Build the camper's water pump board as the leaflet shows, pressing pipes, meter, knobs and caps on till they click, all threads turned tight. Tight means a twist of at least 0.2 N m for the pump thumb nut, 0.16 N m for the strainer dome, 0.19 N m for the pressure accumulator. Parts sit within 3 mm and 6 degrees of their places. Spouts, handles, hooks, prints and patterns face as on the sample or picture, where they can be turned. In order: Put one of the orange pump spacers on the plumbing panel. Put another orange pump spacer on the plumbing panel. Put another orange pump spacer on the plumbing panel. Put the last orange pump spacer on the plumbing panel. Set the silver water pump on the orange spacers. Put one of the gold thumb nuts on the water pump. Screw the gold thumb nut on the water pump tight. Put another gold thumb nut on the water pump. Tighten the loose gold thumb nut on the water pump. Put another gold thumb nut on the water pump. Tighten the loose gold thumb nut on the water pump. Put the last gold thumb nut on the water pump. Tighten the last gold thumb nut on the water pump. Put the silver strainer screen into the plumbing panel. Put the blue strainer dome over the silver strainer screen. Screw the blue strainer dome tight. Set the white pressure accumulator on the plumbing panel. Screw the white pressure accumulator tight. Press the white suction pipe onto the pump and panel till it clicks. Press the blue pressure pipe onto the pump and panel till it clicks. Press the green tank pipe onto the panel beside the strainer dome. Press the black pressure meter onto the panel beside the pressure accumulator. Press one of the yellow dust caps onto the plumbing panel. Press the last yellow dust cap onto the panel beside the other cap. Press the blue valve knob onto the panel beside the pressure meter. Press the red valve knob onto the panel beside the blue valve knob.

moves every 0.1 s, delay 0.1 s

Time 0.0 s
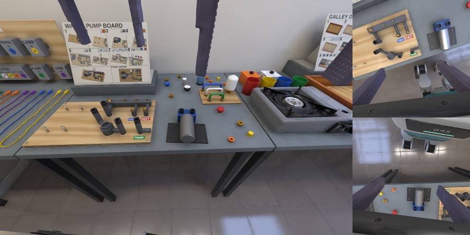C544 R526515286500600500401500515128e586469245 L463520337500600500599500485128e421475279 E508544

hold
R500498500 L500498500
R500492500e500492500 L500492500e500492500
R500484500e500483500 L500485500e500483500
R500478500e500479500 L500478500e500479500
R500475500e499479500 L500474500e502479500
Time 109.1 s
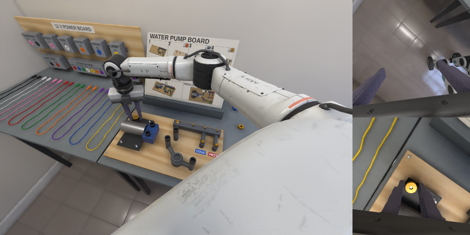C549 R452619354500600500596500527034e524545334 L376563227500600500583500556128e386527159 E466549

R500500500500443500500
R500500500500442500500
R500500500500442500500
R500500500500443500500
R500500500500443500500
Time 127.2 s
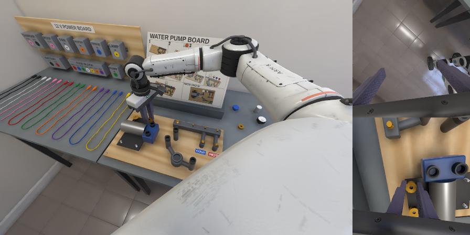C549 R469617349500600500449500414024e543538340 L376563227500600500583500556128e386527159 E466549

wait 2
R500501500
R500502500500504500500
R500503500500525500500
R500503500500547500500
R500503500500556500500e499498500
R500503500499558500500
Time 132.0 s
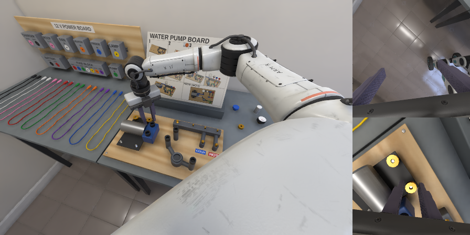C549 R469618349500600500578500563034e542537339 L376563227500600500583500556128e386527159 E466549

R500500500500441501500
R500500500500441500500
R500500500500442500500
R500500500500442500500
R500500500500441500500
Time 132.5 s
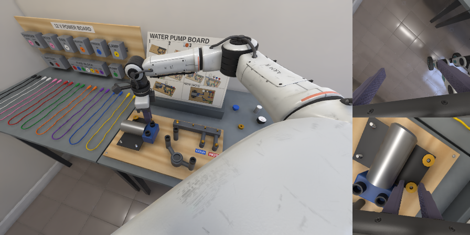C549 R469618349500600500477500597034e543538340 L376563227500600500583500556128e386527159 E466549

R500500500500441500500
R500500500500442500500e500498500
R500500500500442499500
R500499500500442500500
R500500500500441500500
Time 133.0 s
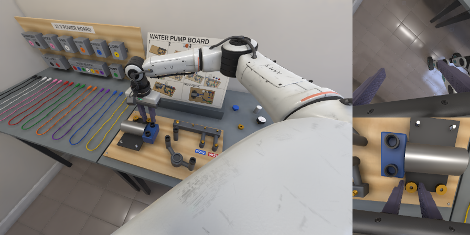C549 R469618349500600500402500521034e542538339 L376563227500600500583500556128e386528159 E466549

R500500500500445500466
R500500500500467500500
R500500500500489500500
hold
hold
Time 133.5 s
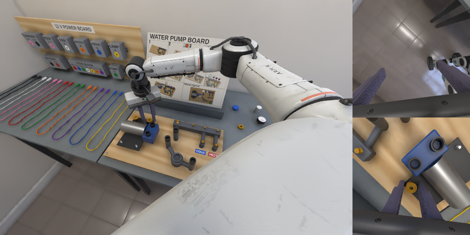C549 R469618349500600500409500459026e543538340 L376563227500600500583500556128e386528159 E466549

hold
R500500501500504500500
R500500501500525500500
R500500501500547500500
R500500501500557500500e500498500
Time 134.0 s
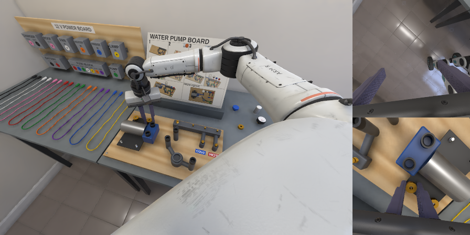C549 R469618349500600500401500484025e543539340 L376563227500600500583500556128e386528159 E466549

R500500501500559500500
R500500501500558500500
R500500501500558500500
R501500500500559500500e499496501
R501500500500559500500 Le501500499
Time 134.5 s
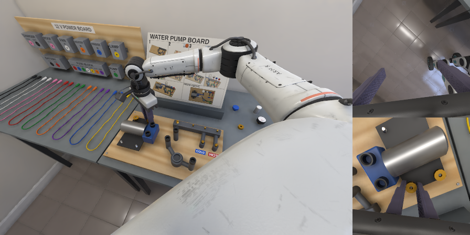C549 R469618349500600500443500582025e543538339 L376563227500600500583500556128e386527159 E466549

R501500500500558500500e499499500
R501500500500558500500
R501500500500559500500
R501500500500559500500
R501500500500559500500
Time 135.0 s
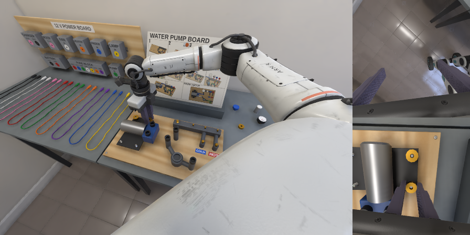C549 R469617349500600500549500587025e542537339 L376563227500600500583500556128e386527159 E466549

R501500500500559500500
R501500500500558500500
R500500500500558500500
R500500500500559500500e499498500
R500500500500559500500
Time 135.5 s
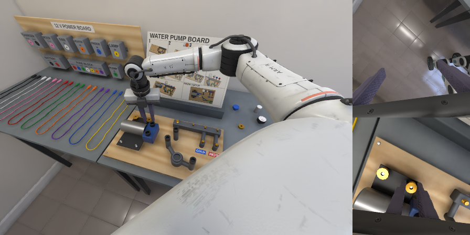C549 R469617349500600500600500493025e542537339 L376563227500600500583500556128e386527159 E466549

R500500500500558500500
R500500500500558501500
R500500500500558500500
R500500500500555500510
R500500500500534500509e501496500
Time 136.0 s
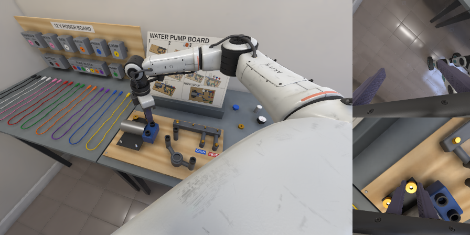C549 R469617349500600500538500407025e542537339 L376563227500600500583500556128e386527159 E466549

R500500500500511500500
hold
hold
R500500500500500500500
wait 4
R500500500500475500500
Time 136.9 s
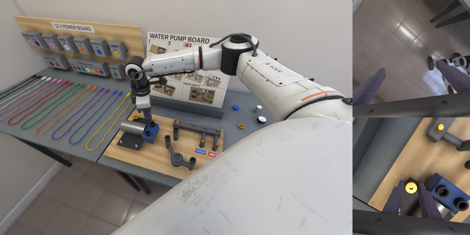C549 R469618349500600500519500402034e542536339 L376563227500600500583500556128e386527159 E466549

R500500500500450500500
R500500500500442500500
R500500500500442500500
R500500500500442500500
R500500500500441500500
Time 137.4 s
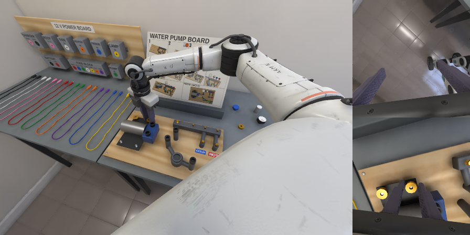C549 R469618349500600500585500447034e542537339 L376563227500600500583500556128e386527159 E466549

R500500500500441500500
R500500500500442500500
R500500500500442500500
R500500500500441500500e501497500
R500500500500441500500
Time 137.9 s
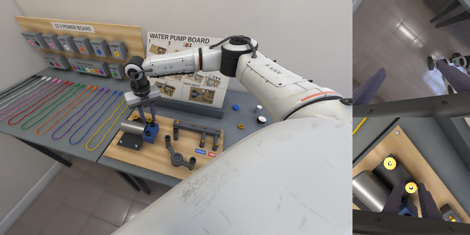C549 R469618349500600500584500554034e542538339 L376563227500600500583500556128e386527159 E466549

R500500500500442500500
R500500500500442500500
R500500500500441500500
R500500500500441500500
R500500500500442500500
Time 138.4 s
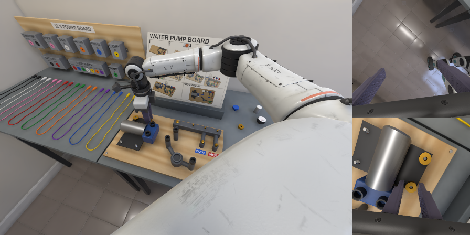C549 R469618349500600501488499599034e543538339 L376563227500600500583500556128e386527159 E466549

R500500500500442500500
R500500500500442499500
R500500500500441499500
R500500500500441500500e500497500
R500500500500442500500
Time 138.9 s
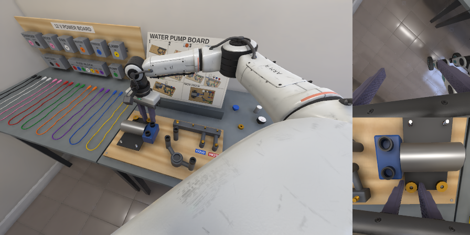C549 R469618349500600500405500532034e542538339 L376563227500600500583500556128e386527159 E466549

R500500500500446500466
R500501500500466500500
hold
hold
R500499500500504500500
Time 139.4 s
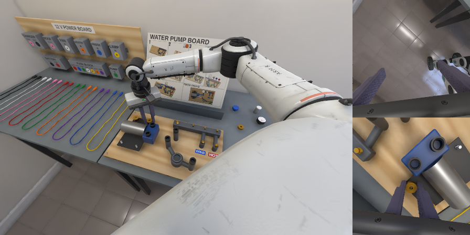C549 R469619349500600500409500459026e543539339 L376564227500600500583500556128e386527159 E466549

R500499500500525500500
R500500500500547500500
R500500500500557500500
R500500500500559500500
R500500500500558500500e501498500
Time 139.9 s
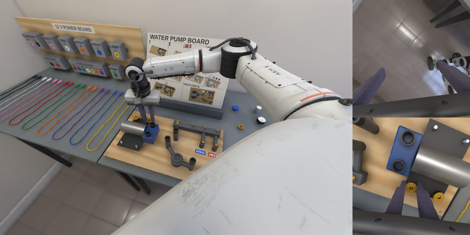C549 R469619349500600500402500517026e543539339 L376564227500600500583500556128e386527159 E466549

R500500500500558500500
R500500500500559500500
R500500500500559500500
R500500500500558500500e500497500
R500500500500558500500
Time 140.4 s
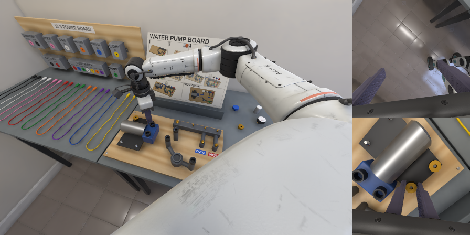C549 R469618349500600500473500596026e542539339 L376563227500600500583500556128e386527159 E466549

R500500500500559500500
R500500500500559501500
R500500500500558500500
R500500500500558500500
R500500500500559500500
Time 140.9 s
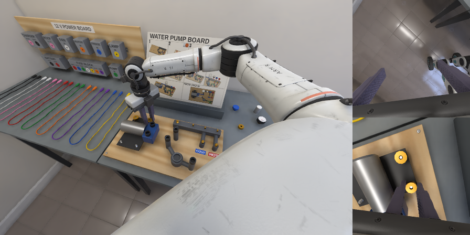C549 R469618349500600500575500566026e542538339 L376563227500600500583500556128e386527159 E466549

R500500500500559500500e501497500
R500500500500559500500
R500500500500559500500
R500500500500558500500
R500500500500558500500
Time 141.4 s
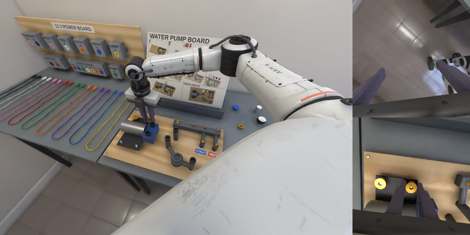C549 R469618349500600500592500460026e542537339 L376563227500600500583500556128e386527159 E466549

R500500500500559500500
R500500500500555500510
R500500500500534500508
hold
hold
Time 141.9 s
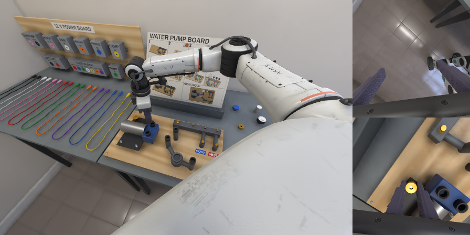C549 R469618349500600500520500402026e542538339 L376563227500600500583500556128e386527159 E466549

hold
R500500500500500500500
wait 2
R500500500500475500500e500496500
R500500500500450500500
R500500500500442500500
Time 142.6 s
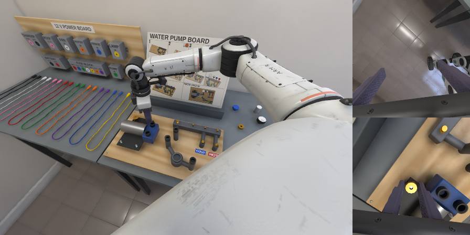C549 R469618349500600500534500406034e542537339 L376563227500600500583500556128e386527159 E466549

R500500500500442500500
R500500500500442500500
R500500500500441500500
R500500500500441500500
R500500500500441500500
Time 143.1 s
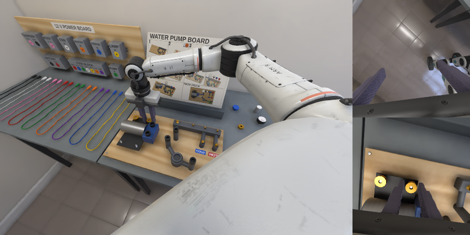C549 R469618349500600500599500489034e542538339 L376563227500600500583500556128e386527159 E466549

R500500500500442500500
R500500500500442501500
R500500500500441501500e501496501
R500500500500441500500
R500499500500442500500
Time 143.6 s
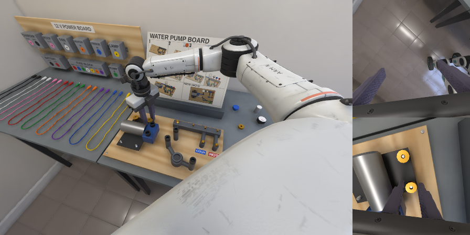C549 R469617349500600500553500585034e542537340 L376562227500600500583500556128e386526159 E466549

R500499500500442500500
R500500500500442500500
R500500500500441500500
R500501500500441500500
R500500500500442500500e498497500
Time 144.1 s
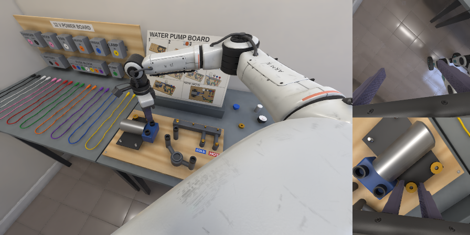C549 R469616349500600500446500584034e543536340 L376561227500600500583500556128e386526159 E466549

R500500501500442500500
R500500501500441500500
R500501500500441500500
R500500500500446500466
R500500500500467500500
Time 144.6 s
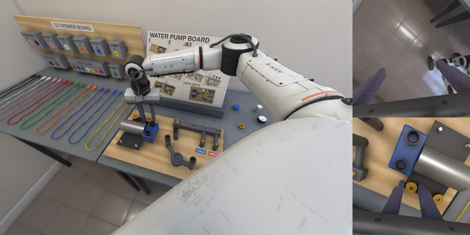C549 R469617349500600500401500487034e542537339 L376562227500600500583500556128e386526159 E466549

R500500500501489500500
hold
R500499500500500500500
hold
R500499500500504500500
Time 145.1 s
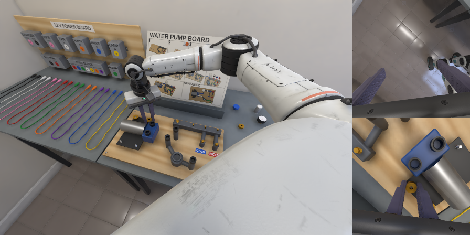C549 R469617349500600500409500459025e543537340 L376562227500600500583500556128e386526159 E466549

R500499500500525500500
R500499500500547500500
R500499500500557500500
R500500500500559500500e498496500
R500500500500559500500
